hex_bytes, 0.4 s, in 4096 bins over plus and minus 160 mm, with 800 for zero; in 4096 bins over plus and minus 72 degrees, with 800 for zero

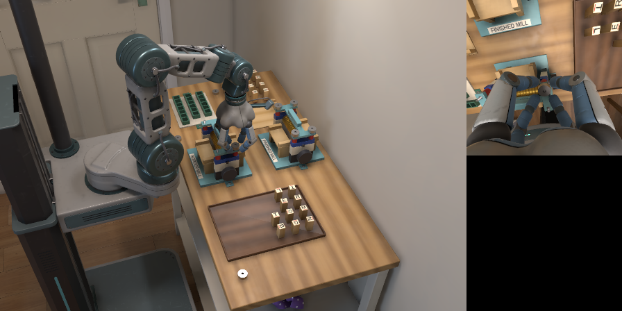R 6 1001 1144, 0 100 0, -61 0 -79, 35, tips 0 -27 158, 27 0 157, 0 27 157, -25 0 157. Base. Camera 1141, 0 68 74, 100 0 0

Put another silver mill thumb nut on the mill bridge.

8078016F8800800800C778008008008008008008008008007D3800817800800800
